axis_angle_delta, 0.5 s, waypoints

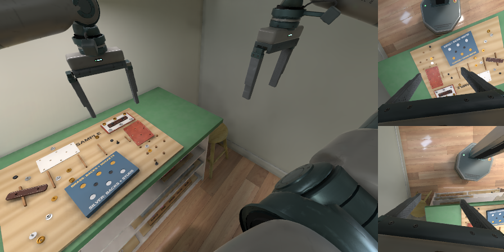R 347 -494 318, 0 0 -100, 0 100 0, 128. L 600 -92 268, 0 0 -100, 0 100 0, 128. Base. Head -35 42. Camera 124 -53 548, 61 -43 -67, -58 -82 0

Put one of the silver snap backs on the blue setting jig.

right position: 0.0 0.1 0.1; rotation: -0.98 -0.20 -0.01 0.2
left position: 0.0 0.1 0.0; rotation: -0.86 -0.49 0.11 0.3
base: 1.3 -1.9 -6.3
